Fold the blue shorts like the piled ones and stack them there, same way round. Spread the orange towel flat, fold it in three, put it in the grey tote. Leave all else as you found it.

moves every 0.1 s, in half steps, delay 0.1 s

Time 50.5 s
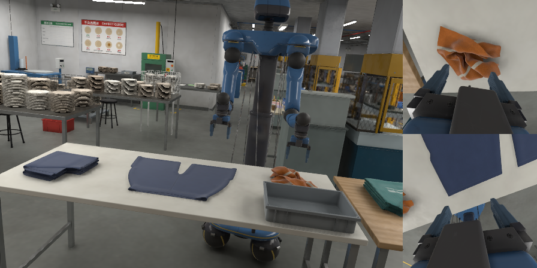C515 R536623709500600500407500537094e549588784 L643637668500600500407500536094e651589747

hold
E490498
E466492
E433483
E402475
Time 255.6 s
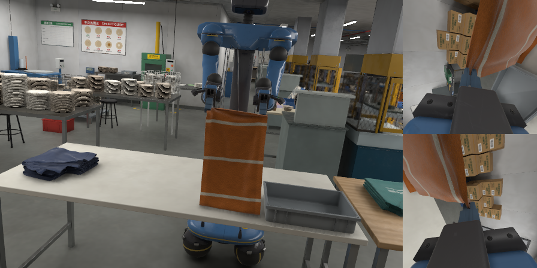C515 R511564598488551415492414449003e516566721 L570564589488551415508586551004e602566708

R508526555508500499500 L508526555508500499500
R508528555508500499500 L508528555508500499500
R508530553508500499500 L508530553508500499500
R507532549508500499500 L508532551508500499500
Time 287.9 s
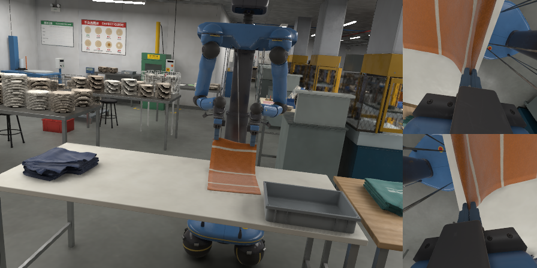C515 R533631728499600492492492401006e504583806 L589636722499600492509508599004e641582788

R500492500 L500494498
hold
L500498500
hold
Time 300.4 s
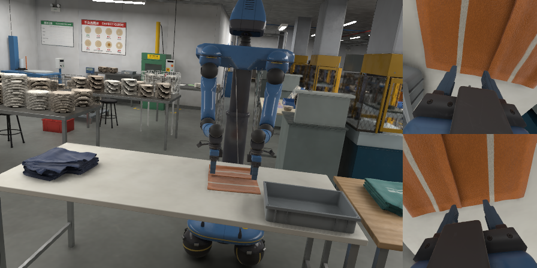C515 R527661665500600500495500400060e518613743 L583661654500600500505500600060e609613729

hold
hold
hold
R501500496500500500480 L500500498500500500480
R501500490 L499500494
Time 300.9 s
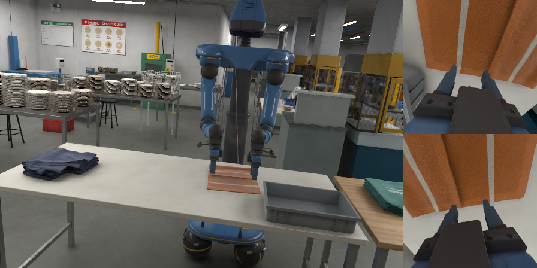C515 R527661664500600500495500400060e518614743 L583662654500600500505500600060e609614729

R501500482500502500500 L498500486
R502500471 L497502478500502500500
R503502463 L496502472
R502504457500502500500 L496504470500502502500
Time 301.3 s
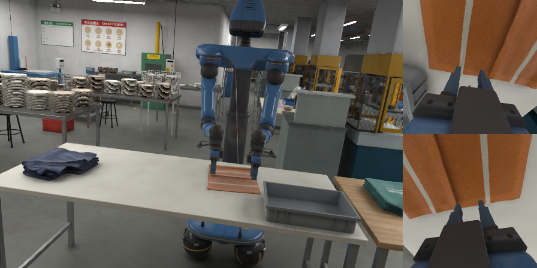C515 R528661661500600500494500400040e519612739 L582662651500600500506500600040e608613726

R504506457 L495504468
R504506457498502500500 L496504470500502500500
R504506457498502500500 L496504470
R502508457 L498506470
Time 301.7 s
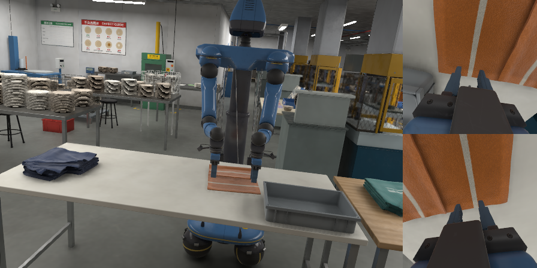C515 R528662651500600500493500400040e520607730 L581663645500600500507500600040e607609720

R502508459500502500500 L498508470500502500500
R502510459 L496508470
R502512459 L496510472
R502514461 L498514474
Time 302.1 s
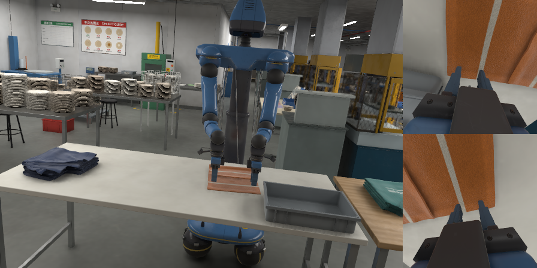C515 R529665641500600500492500400040e520600721 L581665638500600501508499600040e605605714

R501514467 L498514476
R500512476 L497512482
R500508484 L498510488
R501504490 L499506492
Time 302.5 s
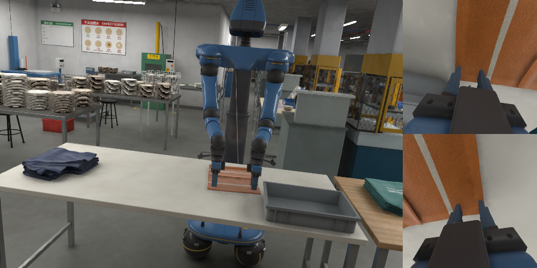C515 R529668634500600500492500400040e521591712 L580668633500600501508499600040e604601708

hold
hold
hold
R500502500 L500500500
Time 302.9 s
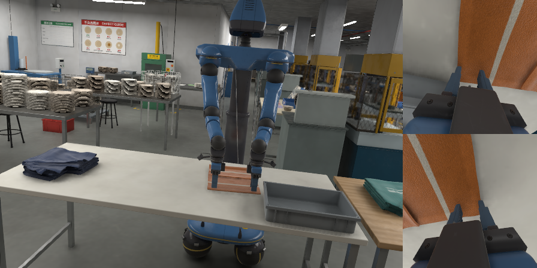C515 R529669633500600500492500400040e521589710 L580669632500600500508500600040e603600707

R500504498 L500502498
R499506496 L499504496
R500508498 L500506498
R500506500 L500506500
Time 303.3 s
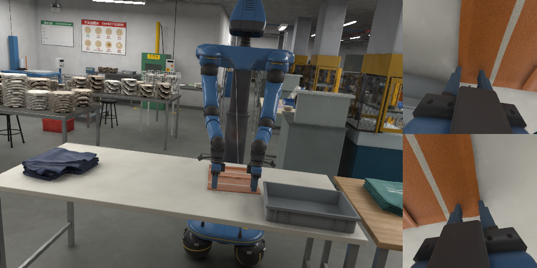C515 R529670632500600500492500400040e521587709 L580669631500600500508500600040e603599707

R500506502
R500508502 L500502500
R500506500 L500504502
R500506500500500500494 L500504502500500500495
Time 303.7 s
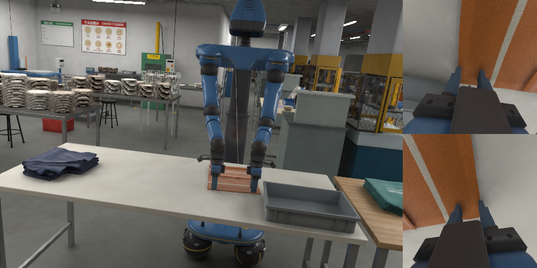C515 R529671632500600500492500400040e521586708 L580670631500600500508500600040e603599706

R500506500
R500506500 L500504498
L500506498500500500504
hold
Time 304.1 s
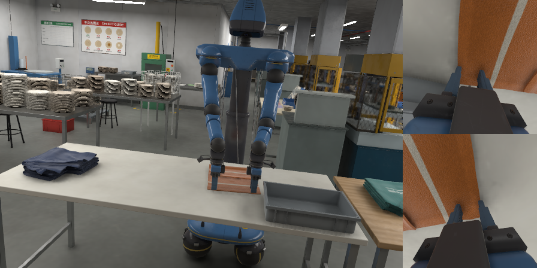C515 R529671632500600500492500400040e521585707 L580671631500600500508500600036e603599706

L500506500
hold
hold
R500508500500500500495 L500506500500500500495
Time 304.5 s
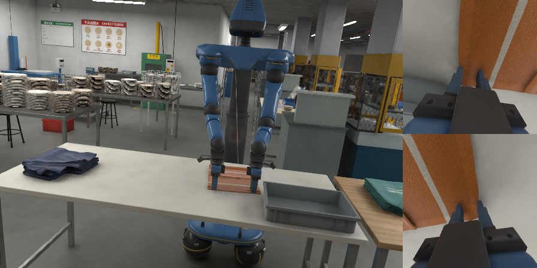C515 R529671632500600500492500400034e522585707 L580671631500600500508500600034e603599706

hold
L500508500
hold
R500506502500500500495 L500506500500500500495
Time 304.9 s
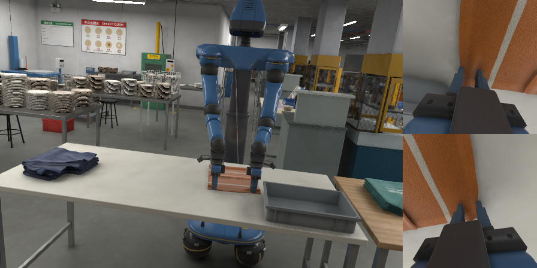C515 R529671632500600500492500400030e522584706 L580671631500600500508500600029e603599706

hold
R500508502
hold
R500508502500500500494 L500508500502500500495
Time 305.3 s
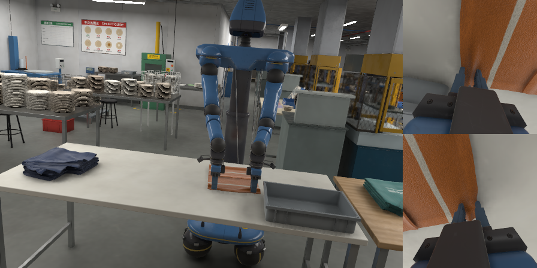C515 R529671632500600499492499400025e522585707 L580671631500600499508501600025e603599706

hold
L500506500
R500506502
R500506502502500500494 L500508500500500500495
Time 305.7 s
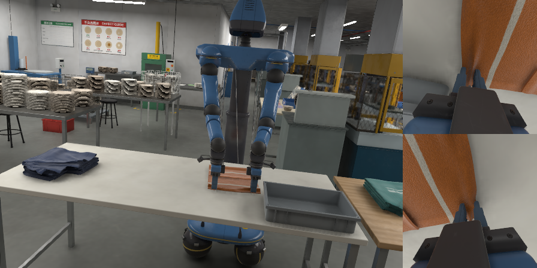C515 R529671632500600499492499400020e521586707 L580671631500600500508500600020e603599706

R498508502
R498508502
hold
R498506502502500502492 L500506502500500500492
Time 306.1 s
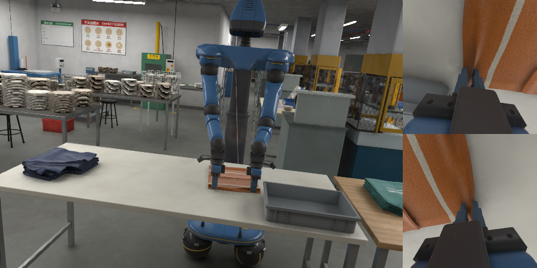C515 R529671632500600499492499400015e521585707 L580671631500600500508500600015e603599706

R498508502502500502492 L500506502500500500492
R498508502500500500500 L500508500
R498506502
hold
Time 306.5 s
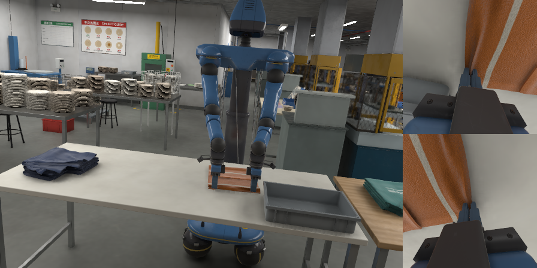C515 R529671632500600499492499400006e522585707 L580671631500600499508501600006e603599706

hold
R498508502
hold
L500506500
hold
L500508500
hold
R498506502
hold
R498508502
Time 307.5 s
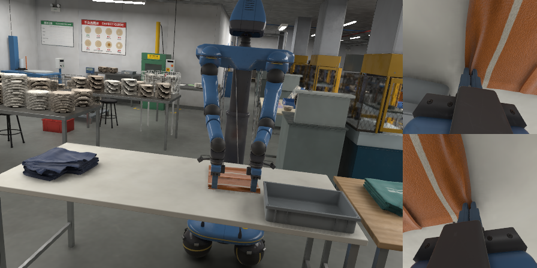C515 R529671632500600499492499400006e521586707 L580671631500600499508501600006e603599706

hold
L500506500
hold
hold
L500508500
hold
hold
hold
L500506500
hold
hold
L500508500
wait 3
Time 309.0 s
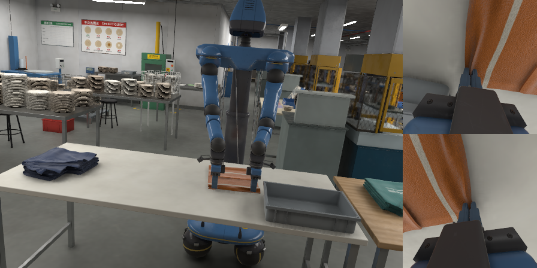C515 R529671632500600499492499400006e521585707 L580671631500600499508501600006e603599706

L500506500
hold
hold
L500508500
hold
hold
hold
L500506500
hold
hold
R498508502 L500508500
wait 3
L500506500
hold
L500508500
R498506502
hold
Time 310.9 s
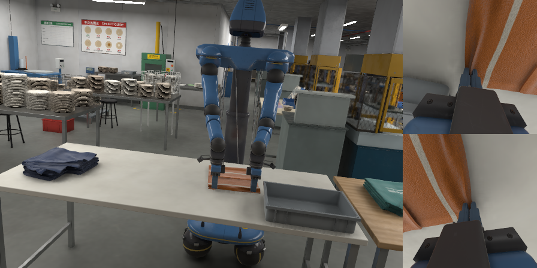C515 R529671632500600499492499400006e521585707 L580671631500600499508501600006e603599706

hold
R498508502
L500506500
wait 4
R499506504e501514508 L500506502
R499504506e500524516 L501504504
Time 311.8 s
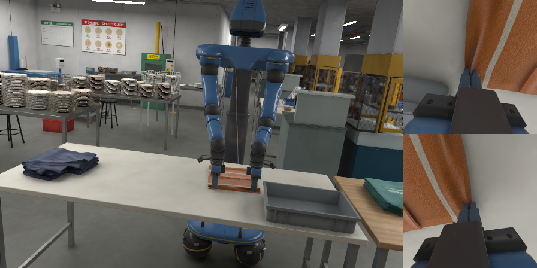C515 R529671632500600499492499400006e521585707 L580671631500600499508501600006e603599706

R499500508498500502500e500532524 L501500508498500500500
R498496512496498501500 L502494512496500501500
R498490516494498501500 L502488516494498501500
R499482520492498501500 L501482518492498499500
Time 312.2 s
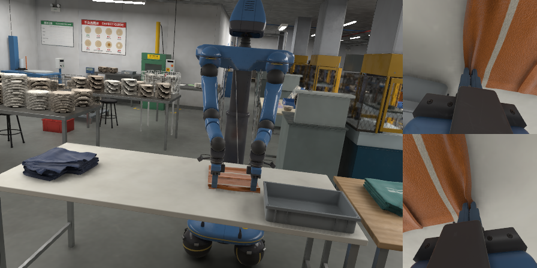C515 R529670634500600497492497400006e521592712 L580670633499600497508503600006e604603710

R500478524490498501500 L502478524490498499500
R500476526490498501500 L504474526490498501500
R500472528488498502500 L504472528488498502500
R500470530486498502500 L502470528486498500500
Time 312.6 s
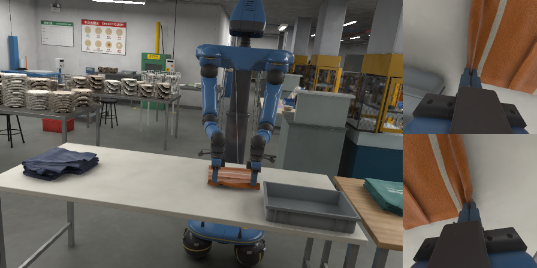C515 R529665639499599489494489401006e521603723 L580665638499599489506511599006e606609719

R500472530486498502500 L502470530486498500500
R500472530486500502500 L502470530486500500500
R500470530486500500500 L502472530486500500500
R500470530486500500500 L502472530486500500500
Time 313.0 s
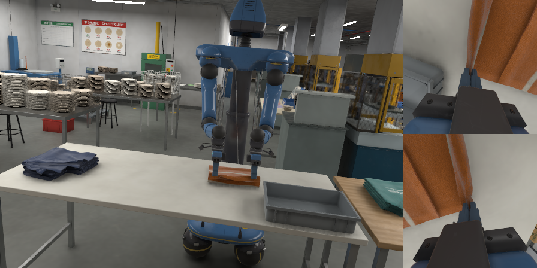C515 R530659646499598478495478403006e520611736 L581658644498598478505522597006e608615730

R501474532484500502500 L502474530484500500500
R501476534484500502500 L503474532484500500500
R501474534484500502500 L503474532484500500500
R501474536484500502500 L501474532484500500500
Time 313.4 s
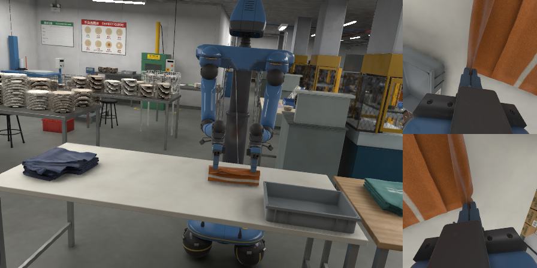C515 R530652654498594465495465406006e519618751 L581652652498594465505535594006e612620743

R501478536484500500500 L501478534486500500500
R502484538484500500500 L503484534484500500500
R502494538484500502500 L503494536484500500500
R501502536484500502500 L503502536484500500500
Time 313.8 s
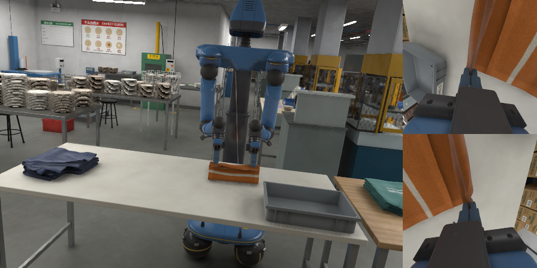C515 R530648661497589455495455411006e518621761 L581648659497589455505545589006e615622752

R503510536484500500500 L501510536484500500500
R504516538484500500500 L502516538484500502500
R501520536484500502500 L501520536484500502500
R501520534484500502500 L503520536484500500500
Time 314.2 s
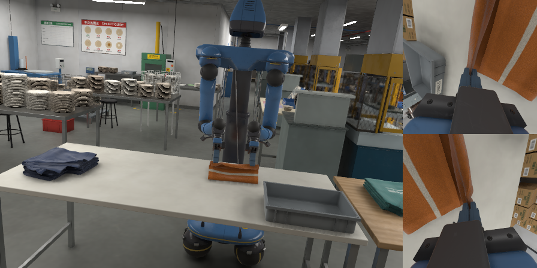C515 R531651670497583444496444417006e515623775 L582651667496583445504555583006e621623765

R501522534486500500500 L503522534486500500500
R501524532488500500500 L503524532486500500500
R500526530488500500500 L503526532486500500500
R501528532488500500500 L503528532488500502500
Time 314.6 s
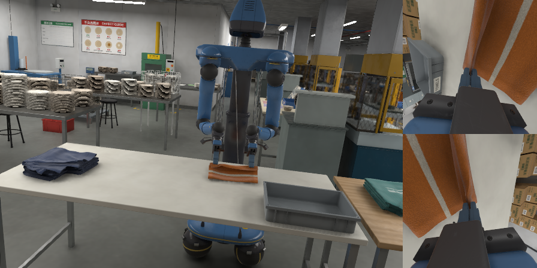C515 R531656677496577436496436423006e512622789 L582656675496576436504564576006e629622776

R501528532488500502500 L503528532488500502500
R501526532488500502500 L501526532488500500500
R502524530488500502500 L502524530490500499500
R502522528490500501500 L502522528492500501500
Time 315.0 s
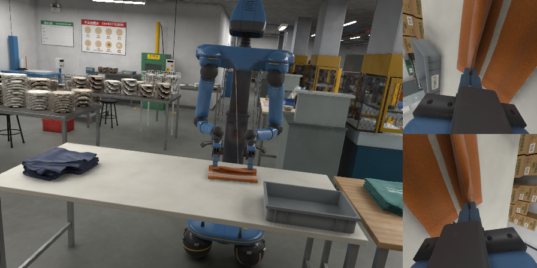C515 R532662684496571429497429430006e507620800 L583662682496570429504571570006e637619783

R502520524492500501500 L502520524492500501500
R499516520494500499500 L501518520492500499500
R500514516494500499500 L500514516
R500512514496500501500 L502510514496500501500
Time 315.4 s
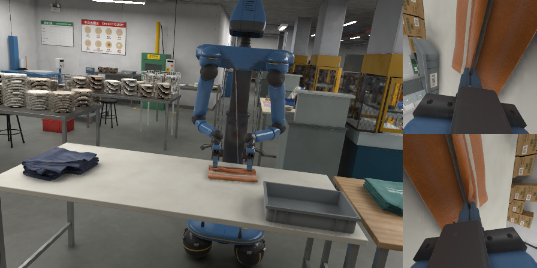C515 R532666689496566425497425434006e503618806 L583666687496566425504575566006e643617785

R499506508 L501506510
R501502504498500500500 L501504506
R500502502
hold
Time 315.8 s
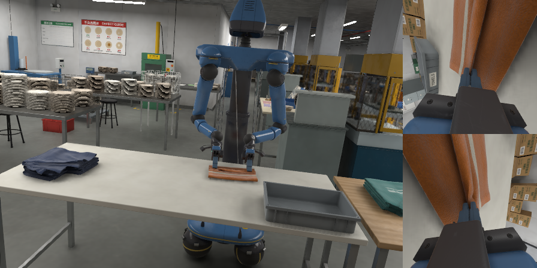C515 R532667691496565424497424436006e502617808 L583667688495565424504576565006e645617785

R498500500500500500495
hold
hold
hold
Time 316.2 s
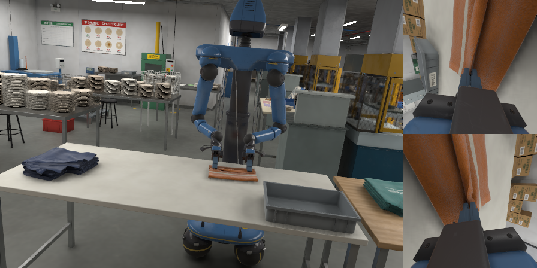C515 R532667691496565424497424436004e502617808 L583667688495565424503576565006e645617785

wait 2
R500498500502502502510 L500500500502500500508
R500498500506502501511 L500498500506500499509
R500498500512500500500 L500496502512500498500
R500496502518500499504 L500496502518498499505
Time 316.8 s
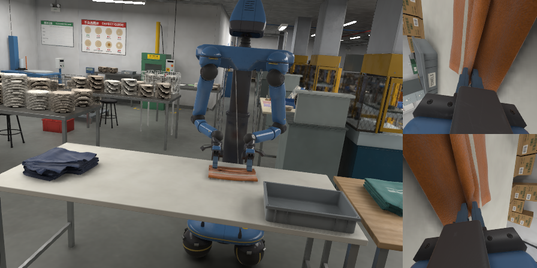C515 R532667691496567426497426433015e502618807 L583667688496567426504574567015e644617785

R500496502522502499500 L498496500522498499500
R500494500526502498505 L500496500524500498506
R500496500528500498500 L500494500526500498500
R500496500528500498507 L500496500528500498507
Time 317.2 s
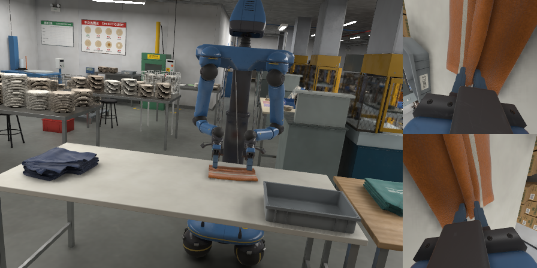C515 R532666691496581441496441419022e507620801 L583666689497581441504559580022e638619783

R500496498528500498500 L498496500528500498500
R500496498528500498508 L500496498528500498508
R500498498530500498500 L500498498528500498500
R500498498530500500509 L500498498530500500509
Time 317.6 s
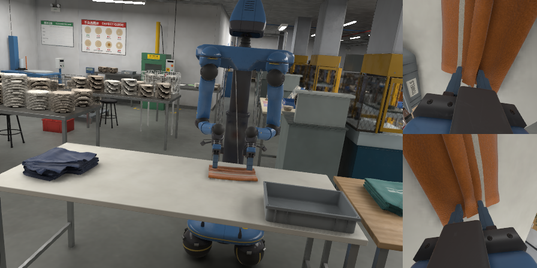C515 R532665691498592460495460408037e511622790 L583665689498591459505541591037e630621777

R500498498528500500500 L500498498530500500500
R500500498528500498509 L500500498530498498509
R502500498530502498500 L500500498528498498500
R500498498530502500507 L500498498528500498507
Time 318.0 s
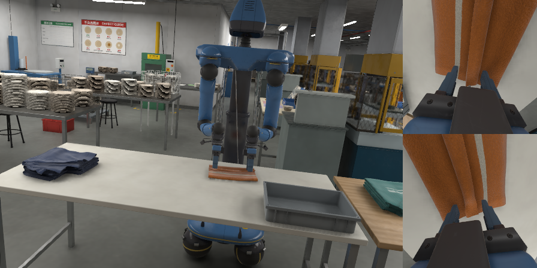C515 R532665691499598479494479402055e514623781 L583665688499598479505521598055e624622770

R500498498526500498500 L502498498526500498500
R500498498522500499500 L500500498522500499500
R500500498516500500500 L500500498516500500500
R500500500510500499500 L500498500510500501500
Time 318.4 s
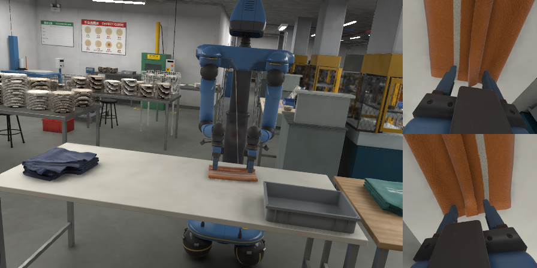C515 R532665690499600497494497400062e516622769 L583665688500600497505503600062e619623760

R500498500504500499500 L500498500504500499500
R500498500500500500503 L500500502500500500503
L500500500500500500500
L500500500
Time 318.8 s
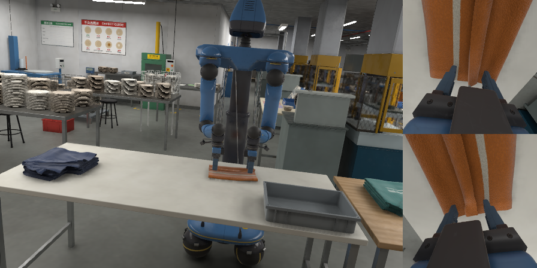C515 R532665690500600500494500400062e517622767 L583665688500600500505500600065e618622758

hold
hold
hold
R500500502500500500529 L500500502500500500529
R501500504 L501500504
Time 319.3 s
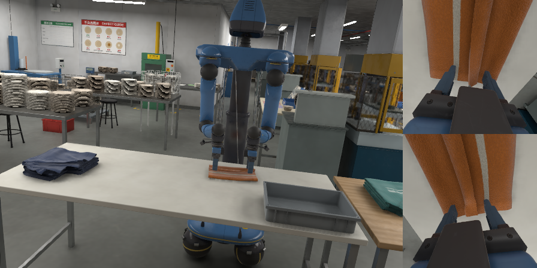C515 R532665690500600500494500400065e517622767 L583665688500600500505500600065e618622758

R501500504 L501500506
R501500506 L501500510500502500500
R501500508 L502498512
R501500510 L502498514
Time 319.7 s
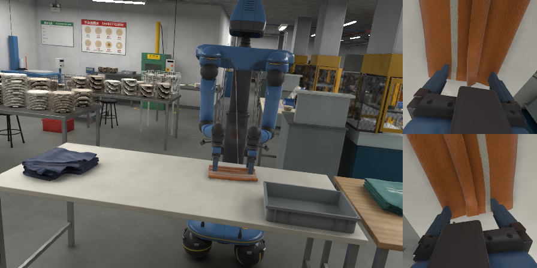C515 R532665691500600500494500400094e517622768 L583665689500600500506500600094e619623759

R500500512500502500500 L500500516500502500500
R500500512 L500502516
R501500510 L502502514500502500500
R501502508500502500500 L502500512500502500500
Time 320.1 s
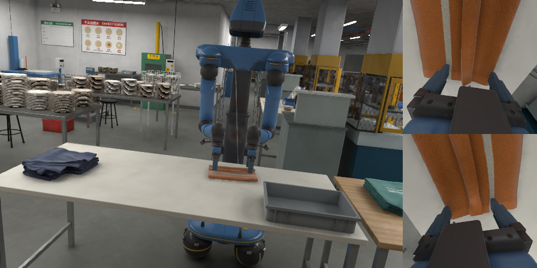C515 R532665693500600500493500400094e516622770 L583665692500600500507500600094e620623762

R501504506 L499502510500502500500
R501504506 L499504508
R499506506 L501508506
R499510506 L501510504
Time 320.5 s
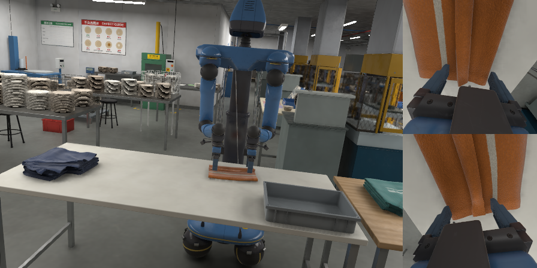C515 R532666695500600500492500400094e516622771 L583666694500600500508500600094e621623764

R501510504 L501508504
R501506504 L501506504
R501502506 L501504508
R501500510 L499500510
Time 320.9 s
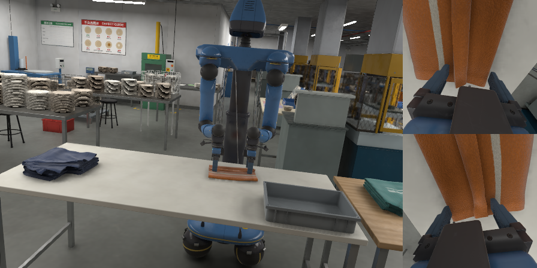C515 R532668696500600500492500400094e516622773 L584668696500600500508500600094e621623765

R500500512 L500498512
R500500514 L500500516
R500498516 L501500520
R502498516 L501498520
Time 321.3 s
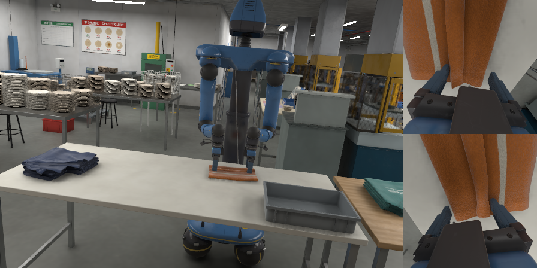C515 R532668698500600500492500400094e515623775 L584668698500600500508500600094e622623767

R502498516 L501498520
R501498518 L501498520
R501500518 L501498518
R500500516 L501500518
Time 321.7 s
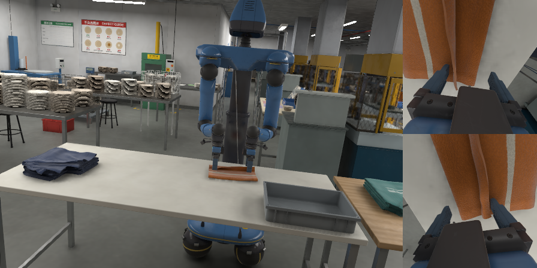C515 R533668702500600500492500400094e515623778 L584668703500600500508500600094e625622770

R500498516 L501500520
R501498518 L501498518
R501498518 L501496518
R501498518 L501498520
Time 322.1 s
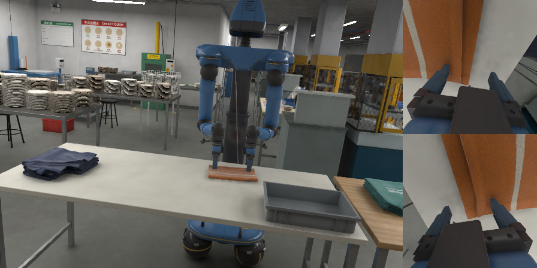C515 R533667706500600500492500400094e514623783 L584667707500600500508500600094e627622774

R501496518 L501498518
R502496516 L502496516
R502496514 L502496516
R500496514 L500496514
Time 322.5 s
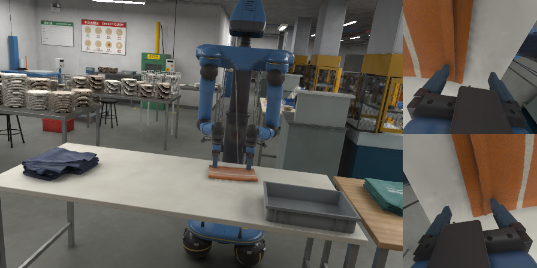C515 R533667710500600500492500400094e513622786 L584667711500600500508500600094e629621776

R501492510496500501500 L499492510496500501500
R501486508494500501500 L501486506494500501500
R501484506494500501500 L503482506494500501500
R501482504494500501500 L501482504494500499500
